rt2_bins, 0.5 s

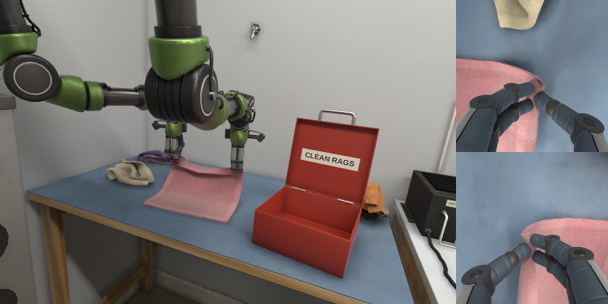R 580 -165 111, 8 0 -100, -95 -30 -8, 0, tips 0 -11 146, 12 6 147, -12 6 147. L 551 64 111, 8 0 -100, 99 12 8, 0, tips 0 11 145, 12 -5 146, -12 -4 146. Base. Camera -257 -481 397, 89 38 -25, 41 -91 7

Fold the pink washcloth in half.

0 124 127 127 128 128 128 255 128 128 128 128 128 128 128 128 128 124 127 128 128 128 128 254 128 128 128 128 128 128 128 128 128 128 128 128
